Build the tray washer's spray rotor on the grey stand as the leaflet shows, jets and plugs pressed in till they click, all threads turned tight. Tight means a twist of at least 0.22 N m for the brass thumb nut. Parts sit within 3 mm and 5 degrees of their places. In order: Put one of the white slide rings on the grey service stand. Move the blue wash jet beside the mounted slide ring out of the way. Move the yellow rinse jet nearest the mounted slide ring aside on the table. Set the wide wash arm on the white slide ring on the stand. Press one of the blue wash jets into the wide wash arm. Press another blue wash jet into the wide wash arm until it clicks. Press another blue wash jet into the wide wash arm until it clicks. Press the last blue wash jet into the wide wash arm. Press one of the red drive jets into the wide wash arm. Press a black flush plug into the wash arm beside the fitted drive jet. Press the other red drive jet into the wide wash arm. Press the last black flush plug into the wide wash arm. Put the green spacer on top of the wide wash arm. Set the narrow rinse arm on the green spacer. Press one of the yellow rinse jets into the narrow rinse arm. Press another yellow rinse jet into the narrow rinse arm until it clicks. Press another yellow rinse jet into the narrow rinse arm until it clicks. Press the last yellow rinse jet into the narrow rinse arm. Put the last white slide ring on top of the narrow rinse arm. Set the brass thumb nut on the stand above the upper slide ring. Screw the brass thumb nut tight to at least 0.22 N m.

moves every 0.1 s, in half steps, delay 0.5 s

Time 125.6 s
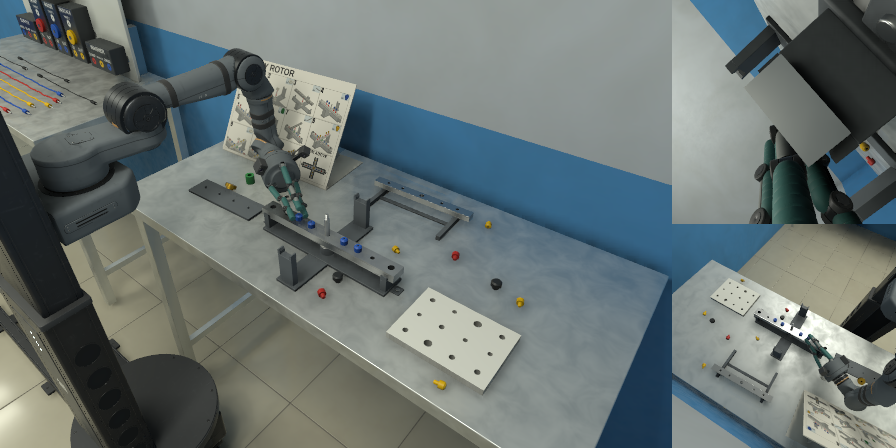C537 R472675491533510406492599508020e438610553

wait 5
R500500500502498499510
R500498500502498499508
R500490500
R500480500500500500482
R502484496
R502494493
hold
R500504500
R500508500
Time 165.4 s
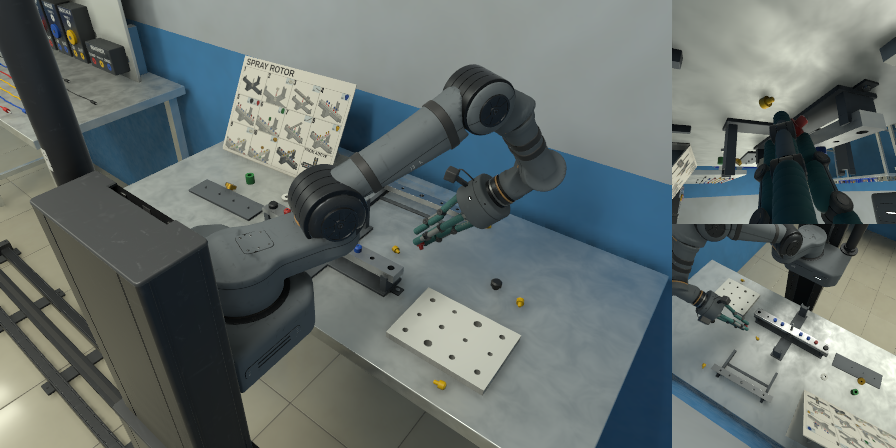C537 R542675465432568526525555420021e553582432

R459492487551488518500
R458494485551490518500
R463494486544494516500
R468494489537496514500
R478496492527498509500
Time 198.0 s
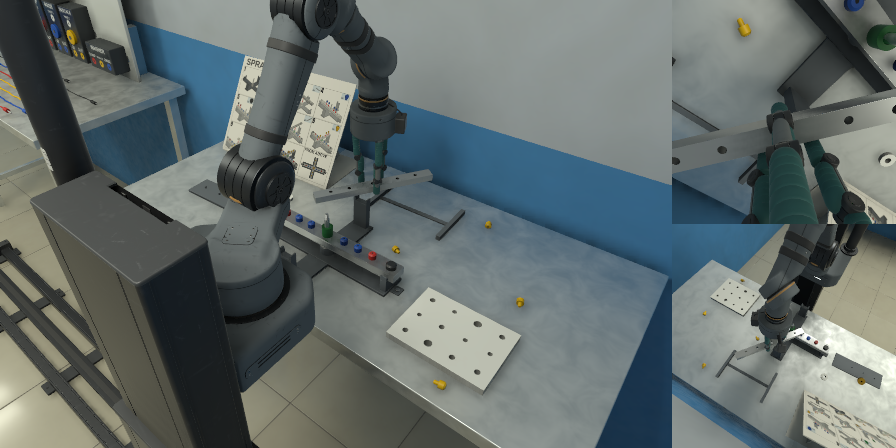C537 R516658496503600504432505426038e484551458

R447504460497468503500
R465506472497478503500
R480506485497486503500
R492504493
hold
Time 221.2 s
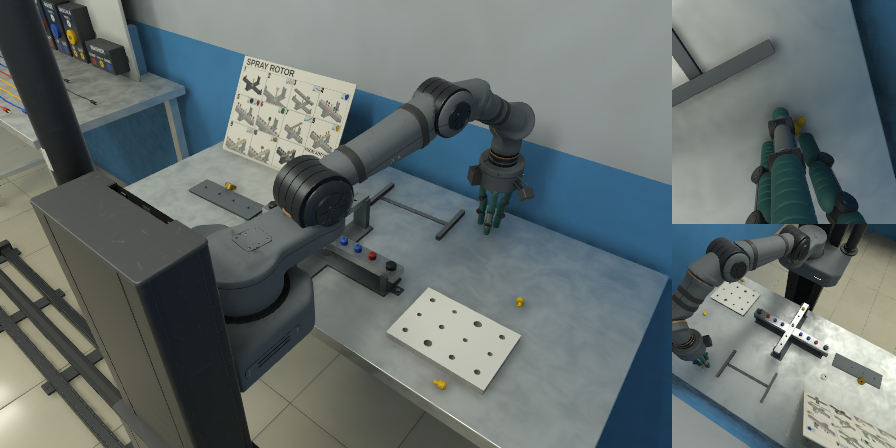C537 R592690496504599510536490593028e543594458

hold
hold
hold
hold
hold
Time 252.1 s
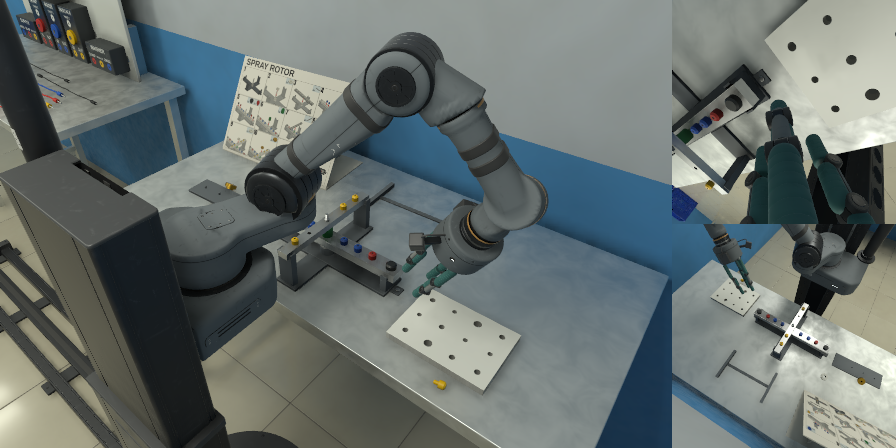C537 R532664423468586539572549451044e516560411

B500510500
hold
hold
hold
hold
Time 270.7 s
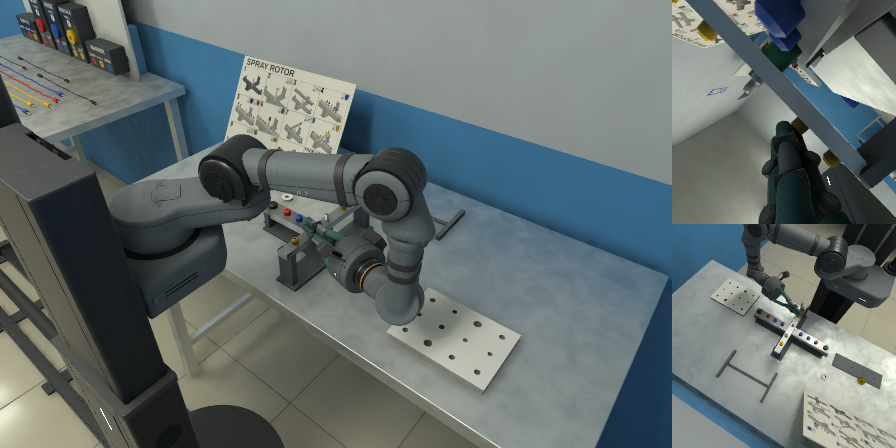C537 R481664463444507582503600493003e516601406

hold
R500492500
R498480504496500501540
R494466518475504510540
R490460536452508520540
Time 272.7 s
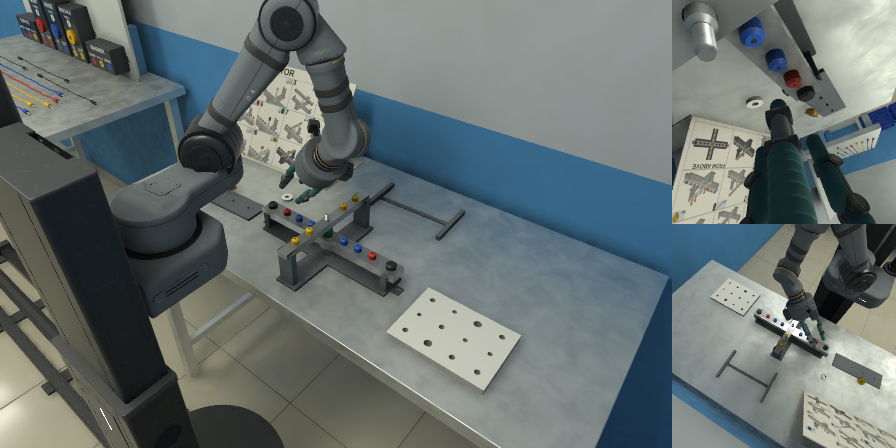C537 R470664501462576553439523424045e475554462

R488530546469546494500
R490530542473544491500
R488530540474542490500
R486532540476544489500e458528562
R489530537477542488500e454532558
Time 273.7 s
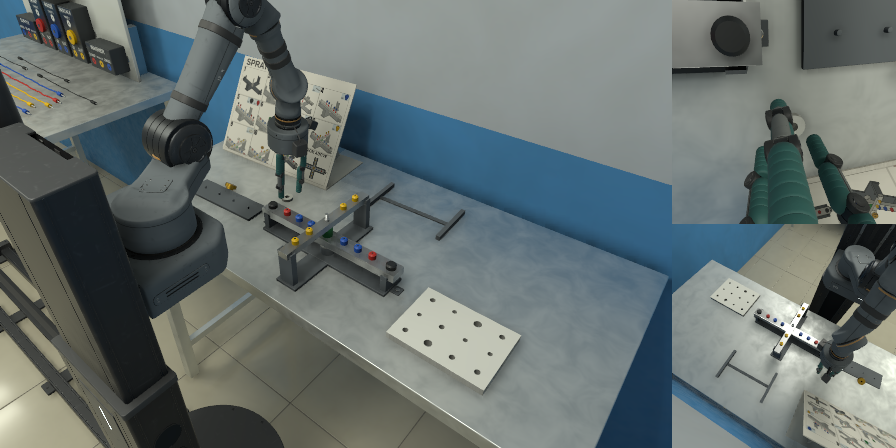C537 R463682529493599508400493500045e447558501

hold
R499502498
R500506500
R500510500
R498512501
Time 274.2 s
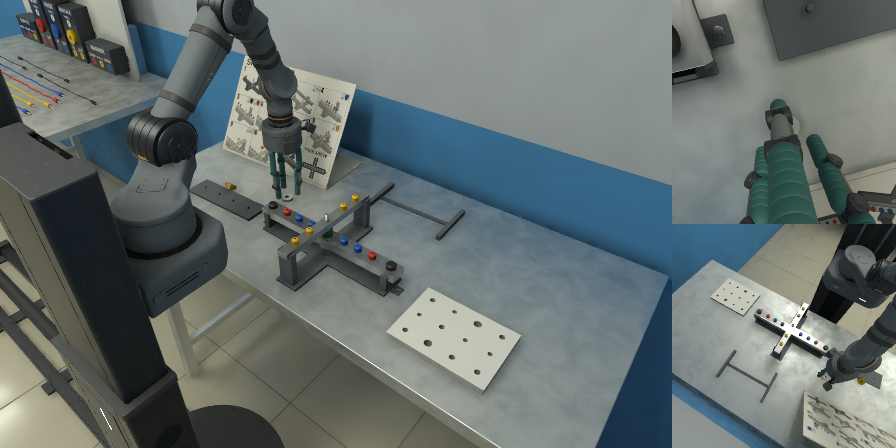C537 R462686533500600500402500517045e442563508

R500512500
R500510500
R500510500
R500510500
R500508500
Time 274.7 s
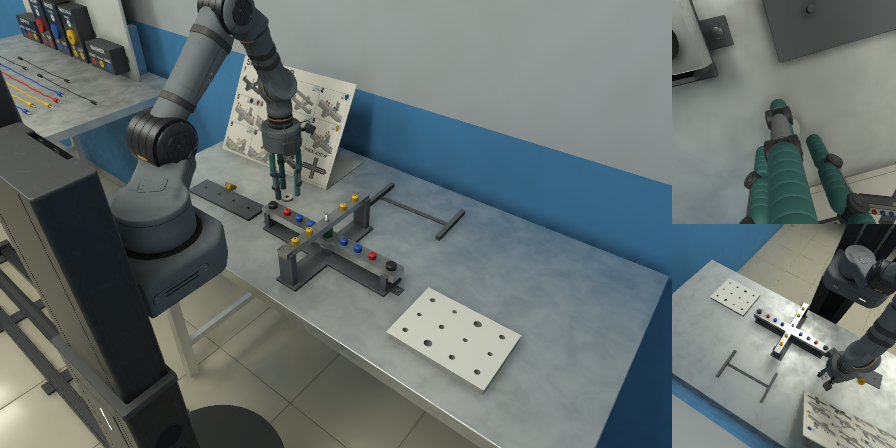C537 R462687533500600500402500517045e442564509

R500504500
R500504500
R500504500
R500504500
R500506500
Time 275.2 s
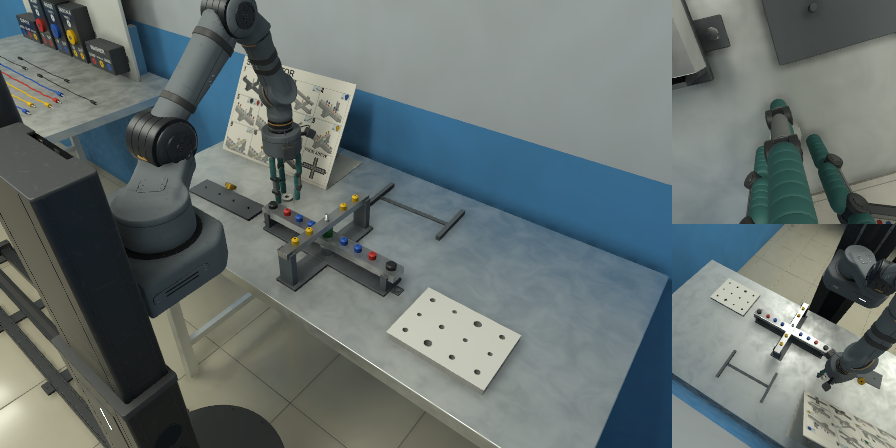C537 R462691533500600500401500517045e443566510

R500500500
hold
hold
hold
hold
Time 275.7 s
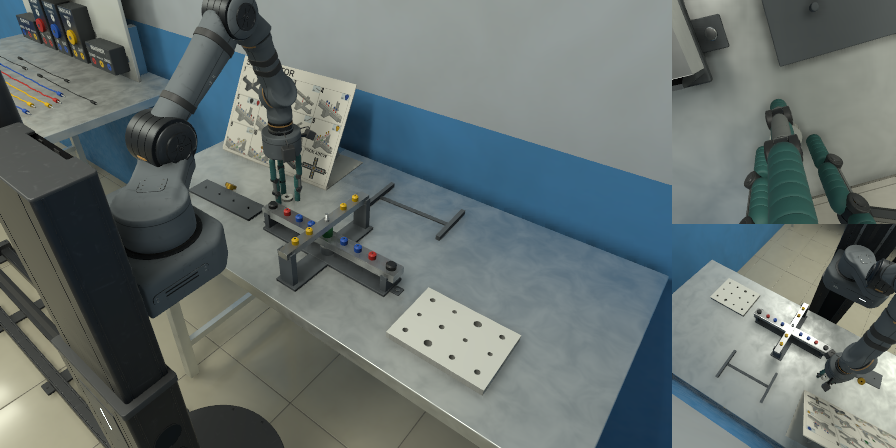C537 R462691533500600500402500517045e444566511

hold
R502500499500502500473
R502498499
hold
hold
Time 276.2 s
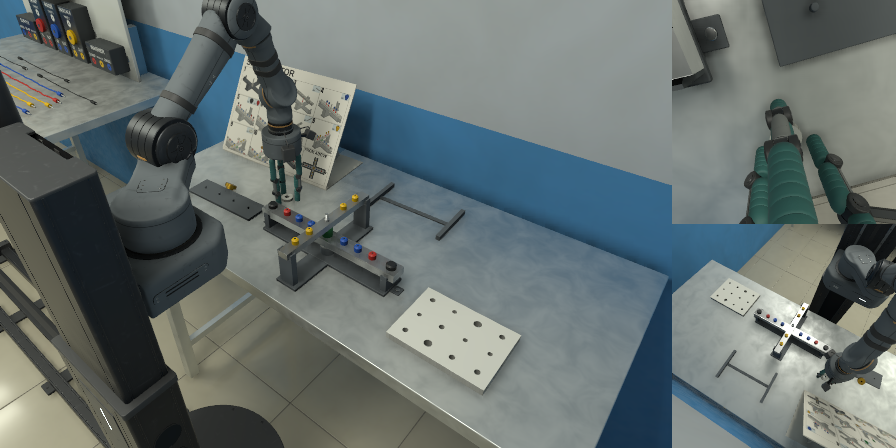C537 R462691533500600500402500517045e444566511

hold
hold
hold
hold
R500494500
R500486500
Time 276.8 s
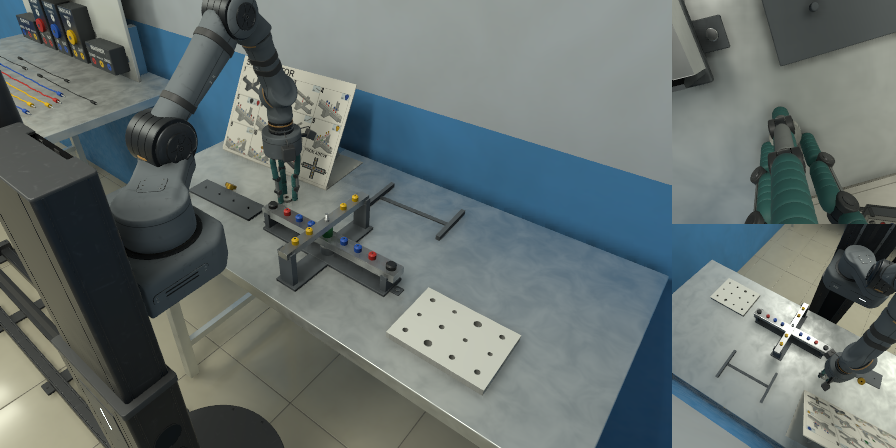C537 R462691533500600500402500518030e444566510

R503470495500504500500
R507454484501510502500
R520440461500520503500
R534432440498528501500
R542436425498532501500
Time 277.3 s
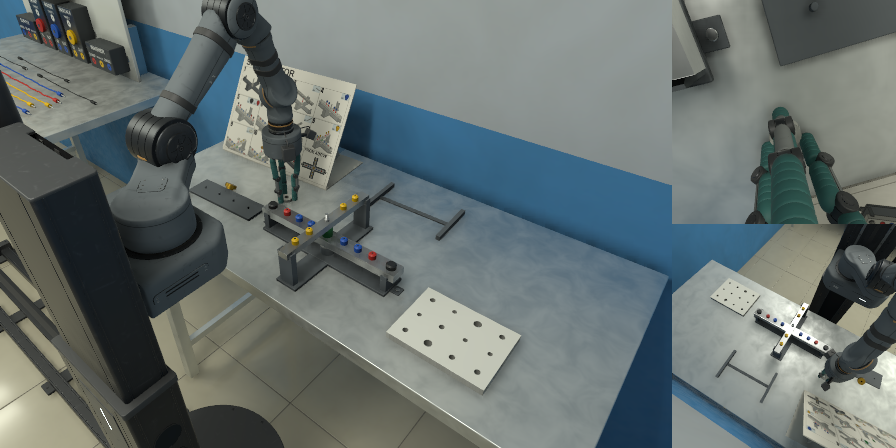C537 R462691533500600500402500518029e443566510

R542442418498534501500
R544448414497534503500
R545452412497532503500
R547458411497532503500
R550462409497534500500
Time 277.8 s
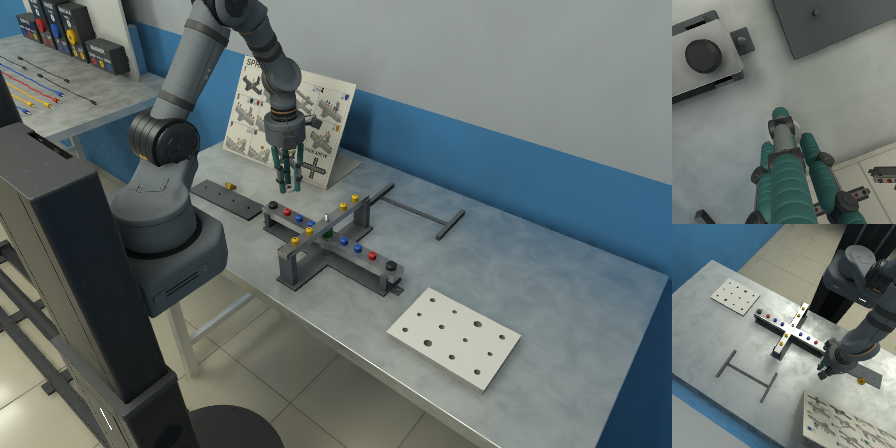C537 R466677525500600501405499532029e442556499

R549466407497534500500
R547470408496532501500
R543480417497528503500
R539490430498524501500
R526498453497516500500
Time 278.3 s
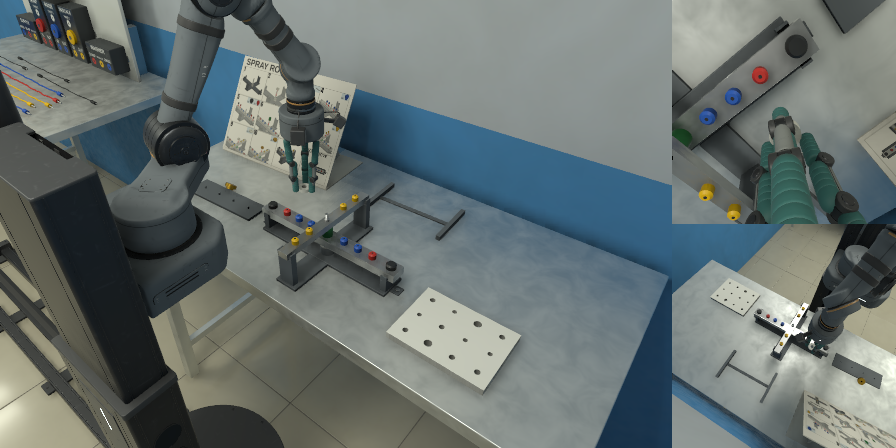C537 R478663502498600501420498559029e443547481

R513504474497508500500
hold
hold
R500500500
hold
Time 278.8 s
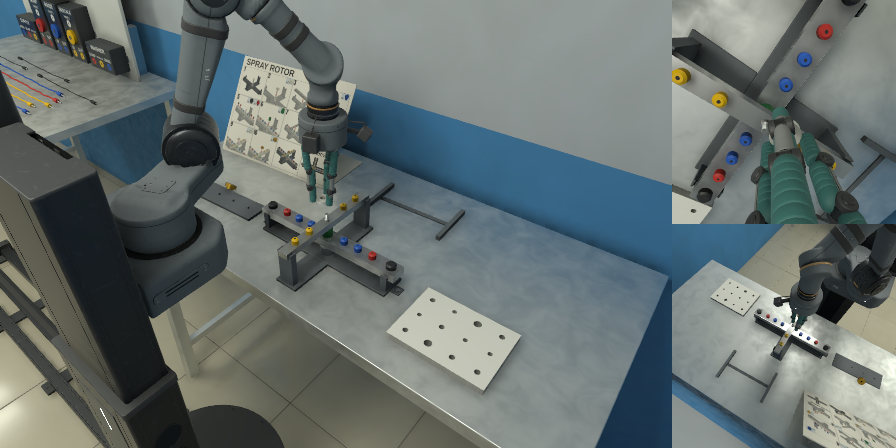C537 R489656479498600500439498580029e447545470

R500502500
R499514498502502499500
R497526500
R497526500
R499520498
R500522500
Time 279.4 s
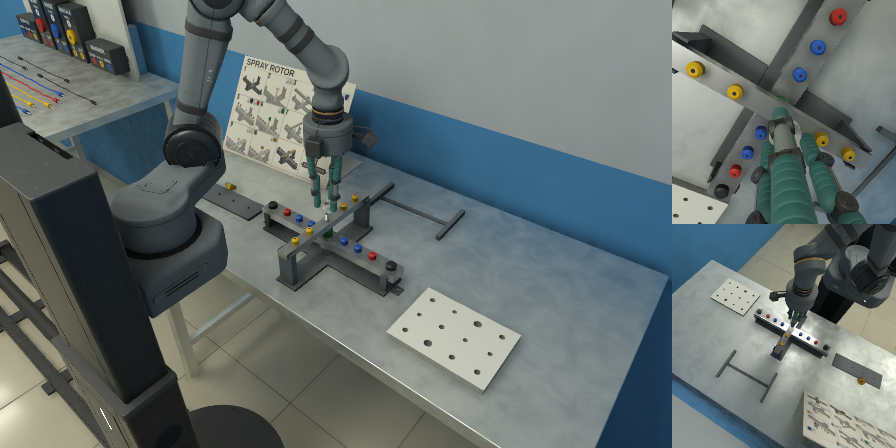C537 R491657475498600499442499582029e448545469

R500524500
R500520500
R500514500
hold
hold
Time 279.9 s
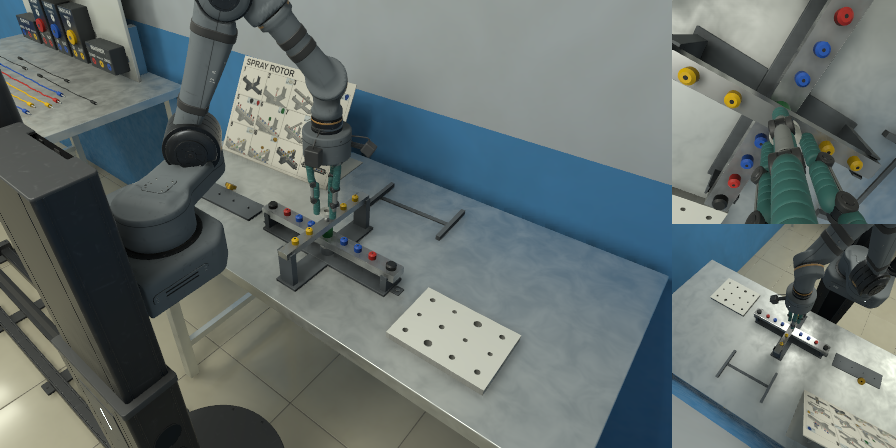C537 R490662475498600500443499582029e451546469

hold
hold
R500502500500500500512
hold
hold
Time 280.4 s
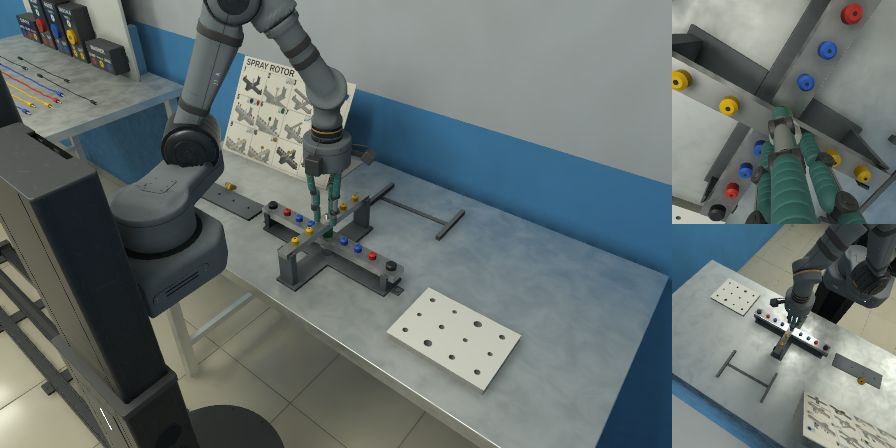C537 R490666475499600500443499582029e454547470

hold
hold
hold
R500496500
R500490500
R498476504498492501503
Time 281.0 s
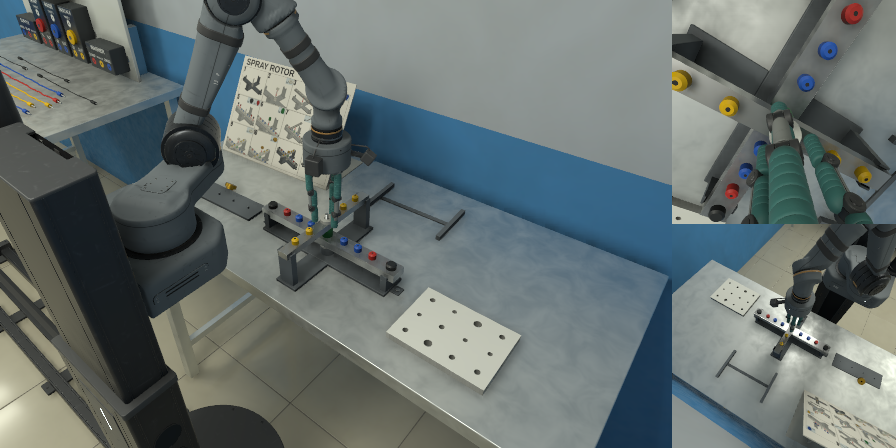C537 R490667475498600500443499582041e454547470

R492462509497478503500
R476456527493458508500
R454456552492438512500
R440470569491424518500
R430490576492420519500
R429508580495420522500
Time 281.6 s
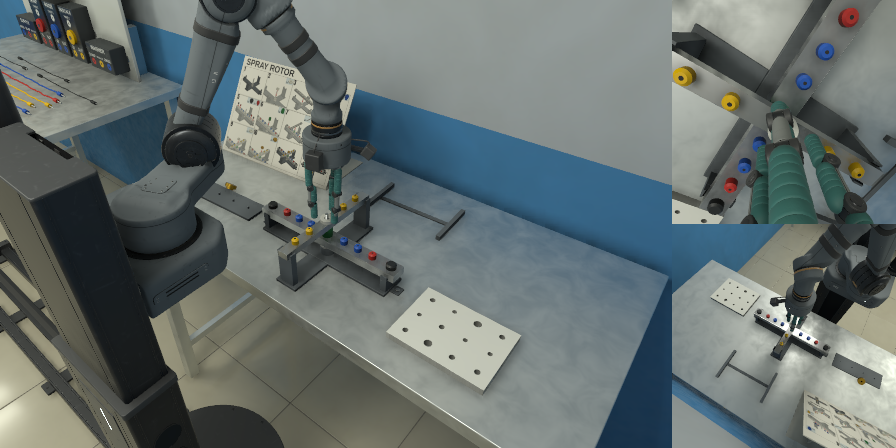C537 R489662476498600499437499578044e450546470

R430518579496422524500
R432524578498422527500
R432530578501422530500
R432534575502424532500
R432536575506426533500
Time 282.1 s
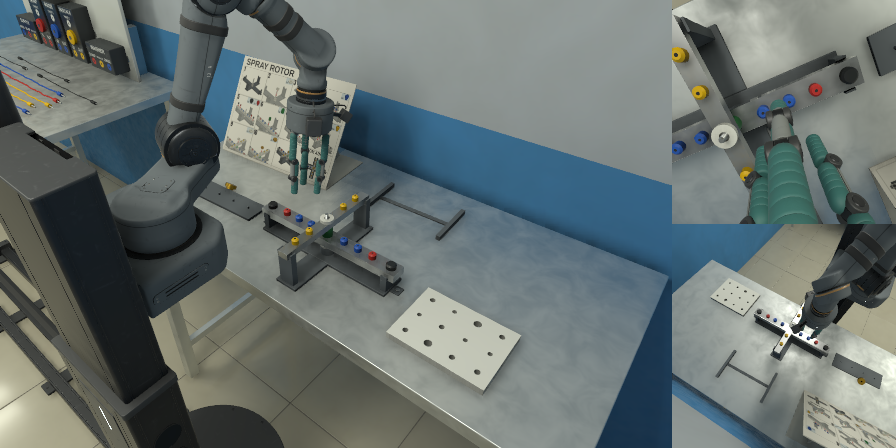C537 R476655492489599487404493528044e444545477

R433538577509426537500
R435538575509428537500
R435540573510430541500
R435544573511430542500
R436546574515432544500
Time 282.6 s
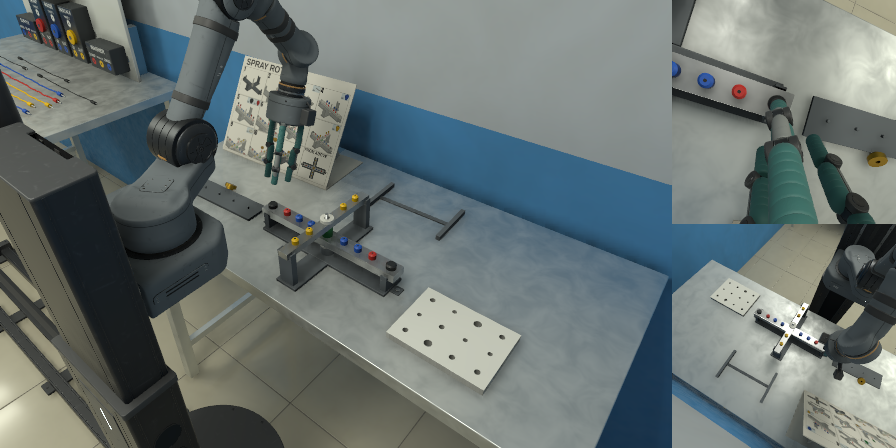C537 R458663513477593473415467458044e446553497

R436546574516434546500
R441544568515438544500
R448540560515446542500
R459532548515460534500
R475522530510476522500
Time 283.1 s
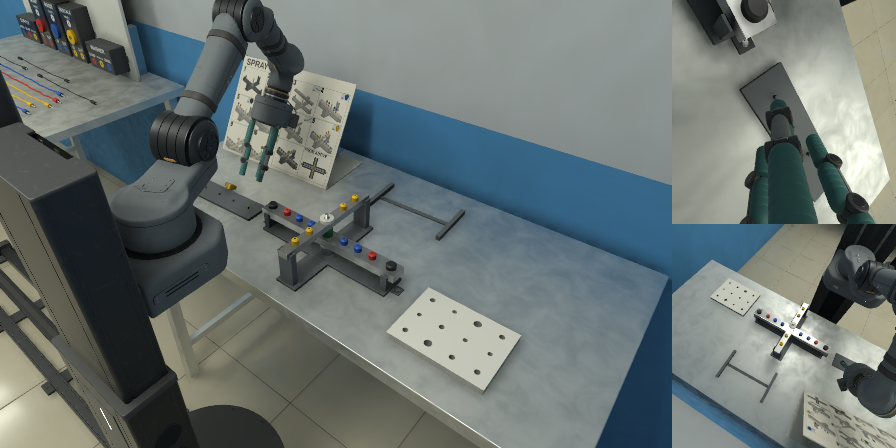C537 R438674535466585459485452414044e445575523

R488512517506488513500
hold
hold
hold
hold
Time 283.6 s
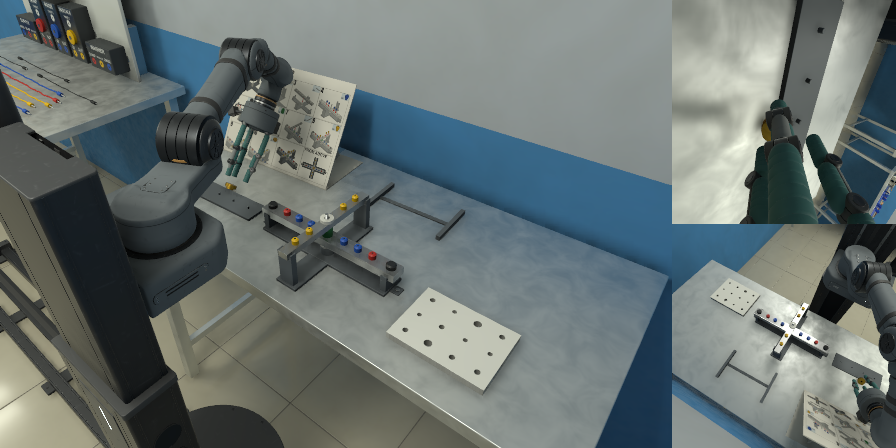C537 R426683549460578451537465414044e442597534

hold
R501500502
R500500503
hold
hold
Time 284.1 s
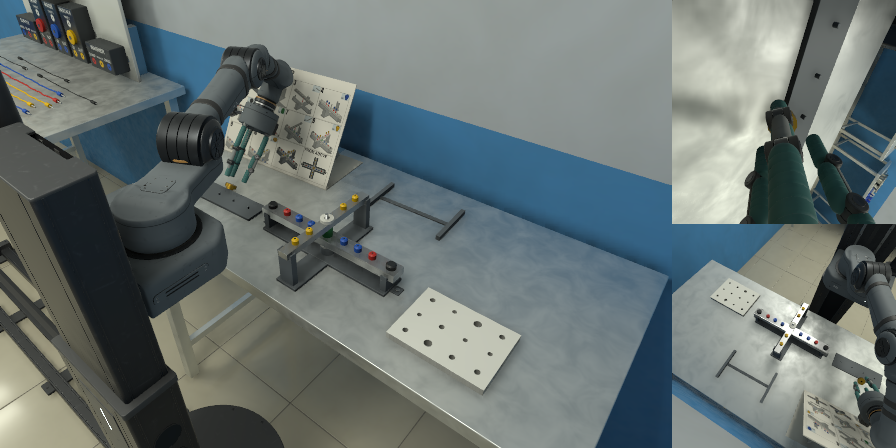C537 R425684550459577451541468415044e442603535

hold
R499502498500500500495
R497506497
R496508495
R495508494
R495508494
R496508495
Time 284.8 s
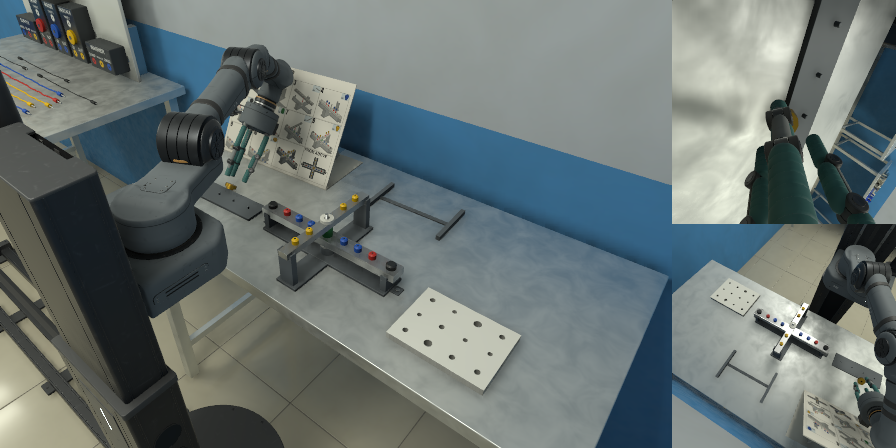C537 R425684551459577451541468415044e442603535

R496508495
R496508495
R496508495
R496506495
R497504497
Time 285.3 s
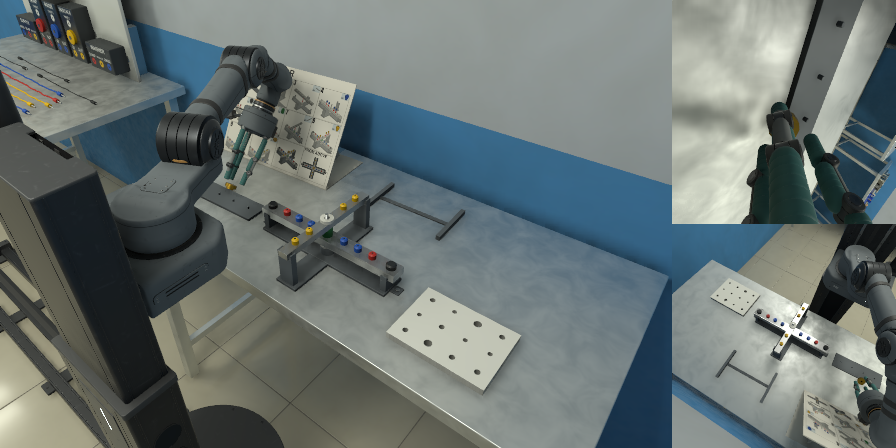C537 R424686550459577451541468415039e442602535

R497504497
R499504498
R499504498
R499504498
R500500500
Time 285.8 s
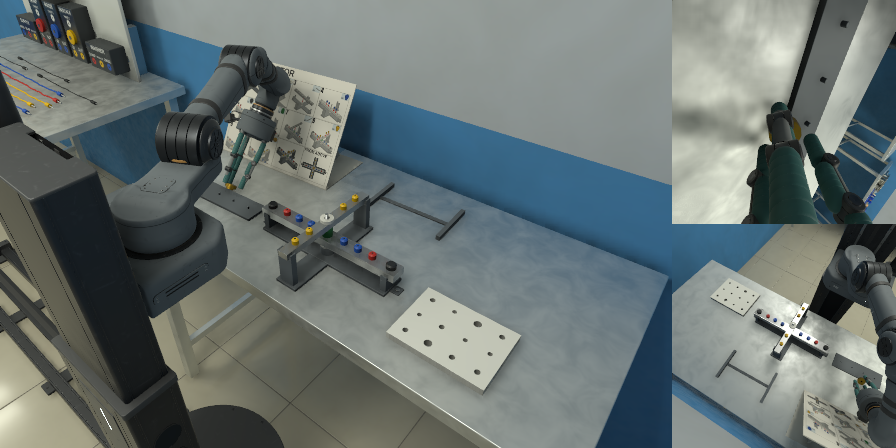C537 R423688548459577451541468415039e441602535

hold
hold
hold
hold
hold
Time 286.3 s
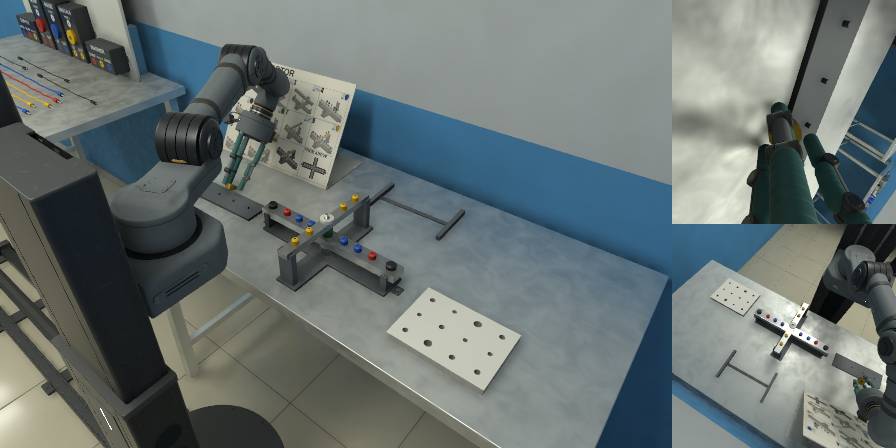C537 R423689548459577451541468415039e441601535

R500500500500500500480
hold
R501500502
hold
hold
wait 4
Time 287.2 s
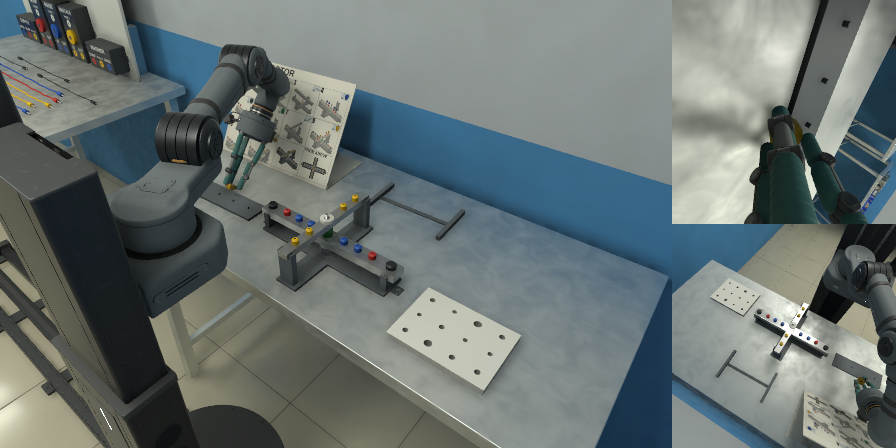C537 R423689548459577451541468415032e441601535

hold
R499500498
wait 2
R498492501
R503480500501498502500
R513464494508488504500
R527450483519478508500
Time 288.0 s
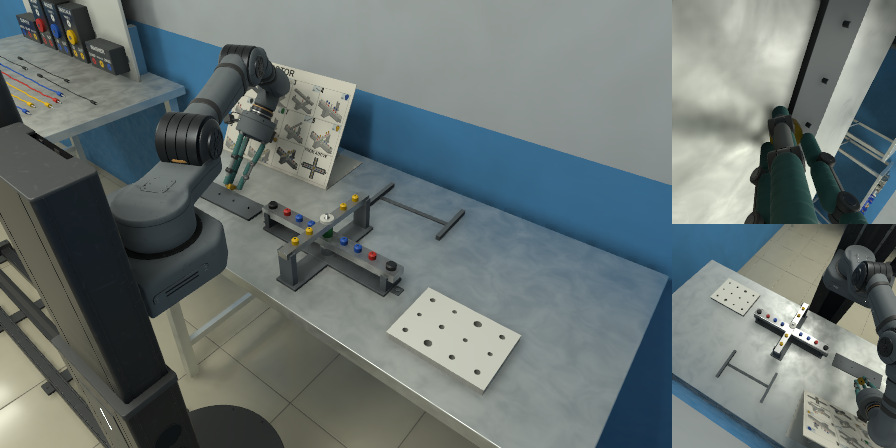C537 R423689548459577451541468415031e441601535

R544442462527464512500
R560442444533452512500
R569450432536446512500
R572458427533444512500
R574464426532444511500
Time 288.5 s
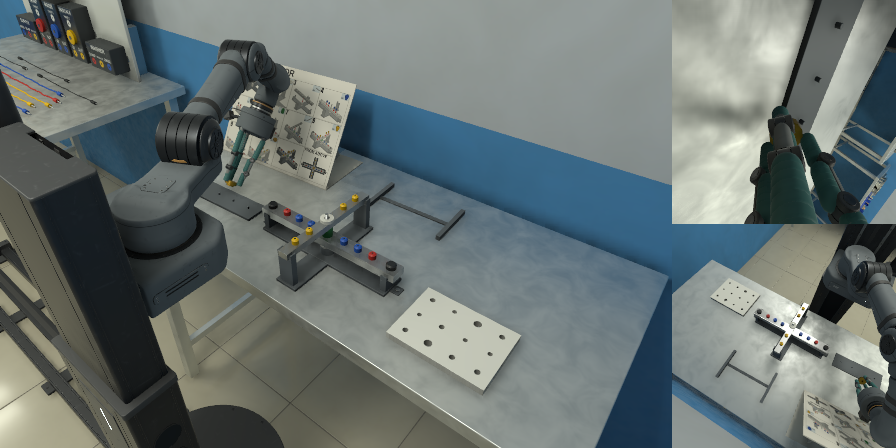C537 R424685548460578452545471415031e441597534

R574468426530442509500
R574472423528440506500
R574474423527440504500
R574474423525440503500
R575476422524438501500
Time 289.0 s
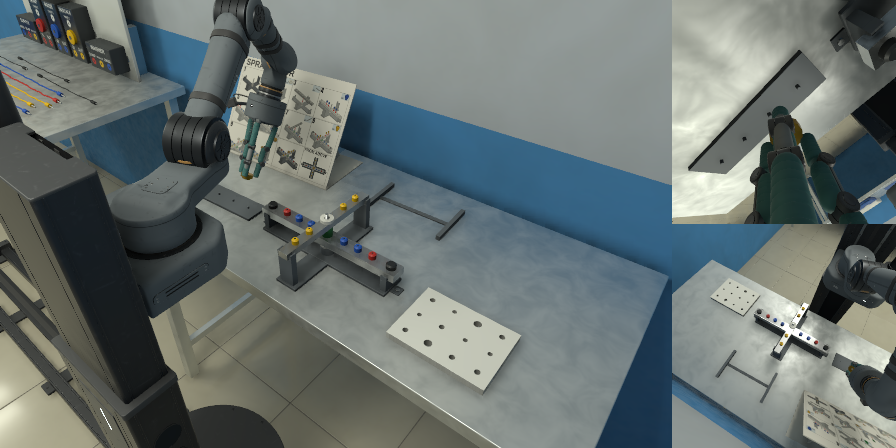C537 R441670530471589465582504443031e448564513

R575478422523438500500
R575478422522438498500
R575478422519438495500
R573480421518438493500
R568482428515440493500
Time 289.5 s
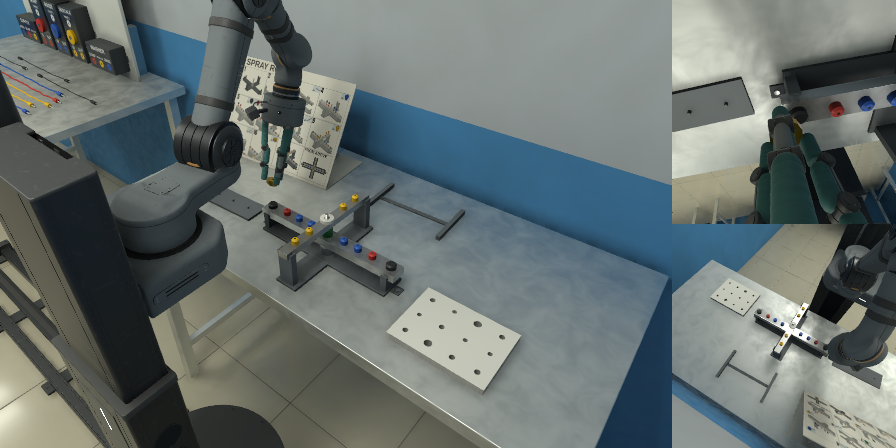C537 R459663511482596477598517492031e452551493

R561482436512446493500
R546486452508460494500
R527492470503476495500
R511498488500488497500
hold
